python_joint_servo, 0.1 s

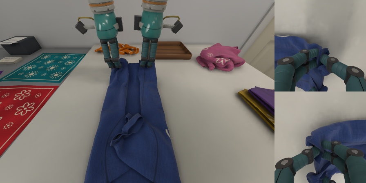R joints 91 32 -88 77 -88 69 63, 510 -29 871, 5 7 -100, -100 -1 -5, 0, tips 0 -8 142, 12 9 144, -12 8 145. L joints 97 38 -100 82 -81 60 61, 513 75 869, 7 -6 -100, 100 0 7, 0, tips 0 8 143, 12 -9 145, -12 -10 145. Torso joints 487. Base. Head 0 45. Camera 189 0 1047, 71 0 -71, 0 -100 0
right.servo_j([1.595, 0.565, -1.543, 1.352, -1.533, 1.202, 1.091])
right.gripper.move(0.000)
right.move_thumb(0.000, -0.008, 0.142)
right.move_index(0.012, 0.009, 0.144)
right.move_middle(-0.012, 0.008, 0.145)
left.servo_j([1.695, 0.670, -1.750, 1.439, -1.422, 1.050, 1.065])
left.gripper.move(0.000)
left.move_thumb(0.000, 0.008, 0.143)
left.move_index(0.012, -0.009, 0.145)
left.move_middle(-0.012, -0.010, 0.145)
torso.move(0.487)
base.move(0.000, 0.000, 0.000)
head.move(0.001, 0.787)

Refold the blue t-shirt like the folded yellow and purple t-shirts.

right.servo_j([1.632, 0.631, -1.567, 1.530, -1.636, 1.160, 1.252])
right.move_thumb(0.000, 0.001, 0.138)
right.move_index(0.012, 0.002, 0.141)
right.move_middle(-0.012, 0.001, 0.142)
left.servo_j([1.751, 0.729, -1.786, 1.614, -1.549, 0.990, 1.245])
left.move_thumb(0.000, -0.003, 0.138)
left.move_index(0.012, -0.001, 0.142)
left.move_middle(-0.012, -0.001, 0.142)
